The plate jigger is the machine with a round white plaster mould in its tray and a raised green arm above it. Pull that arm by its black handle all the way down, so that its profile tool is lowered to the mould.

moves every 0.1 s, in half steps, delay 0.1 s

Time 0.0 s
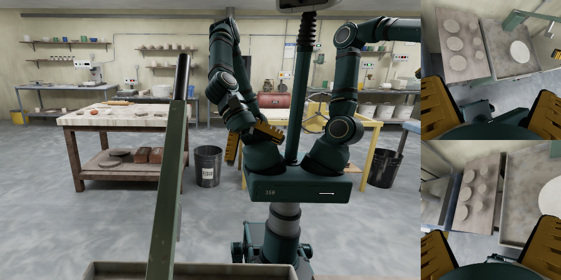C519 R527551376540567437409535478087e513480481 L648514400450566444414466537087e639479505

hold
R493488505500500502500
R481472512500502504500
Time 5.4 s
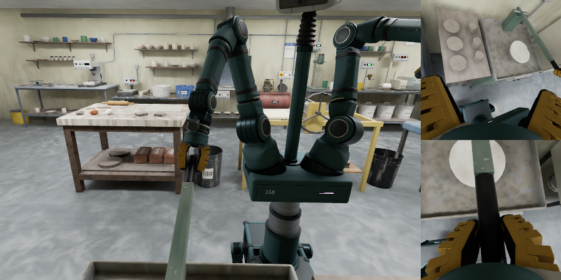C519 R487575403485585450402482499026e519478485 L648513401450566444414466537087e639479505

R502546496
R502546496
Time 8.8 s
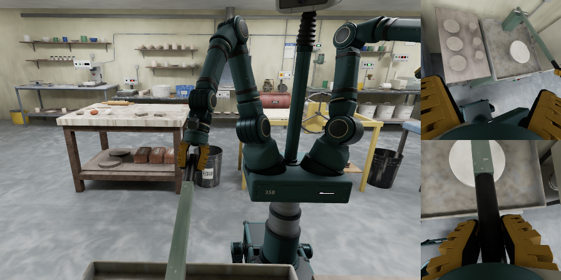C519 R487569401485586451402483499025e521478488 L648513400450566444414466537087e639479505

R501410462500494500500e500502514
R501408458
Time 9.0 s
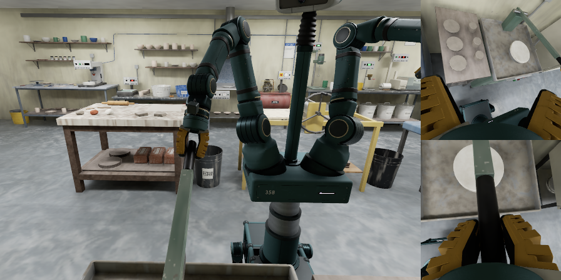C519 R487558398486586451402483498025e523478491 L648514400450566444414466537087e639479505

R501412456500496500500
R500414452500496500500
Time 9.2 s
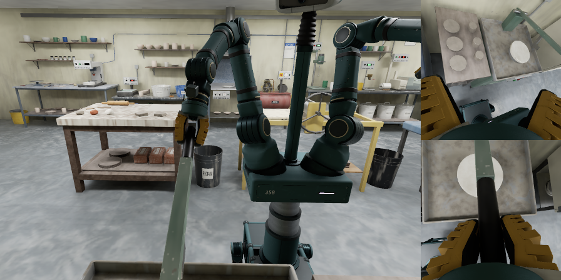C519 R486547395487586451402483496025e523478492 L648514400450566444414466537087e639479505

R500412448500494500500
R502416445
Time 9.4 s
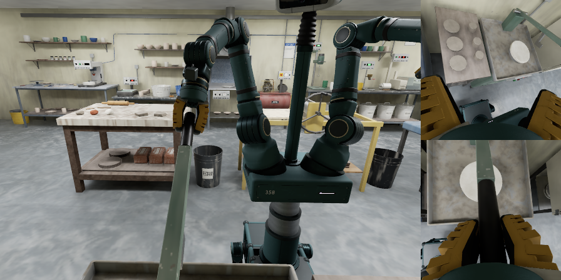C519 R486537390488586451402483495025e522478491 L648514400450566444414466537087e639479505

R501416441500496498500
R501424443502496498500
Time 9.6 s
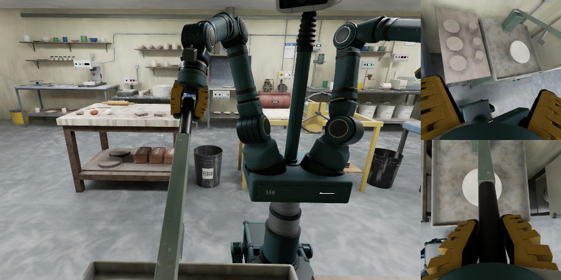C519 R486528385488586450402483493025e521478488 L648514400450566444414466537087e639479505

R502434447
R501448456500498498500
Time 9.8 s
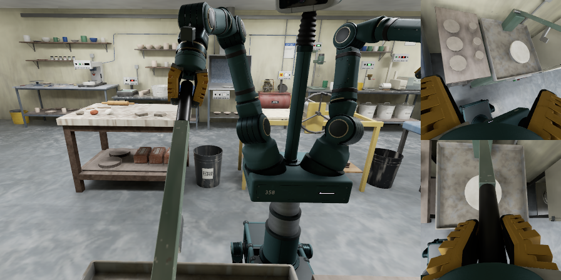C519 R486519379490586451402484491025e518478483 L648514400450566444414466537087e639479505

R501460462500498498540
R501474474500498500540
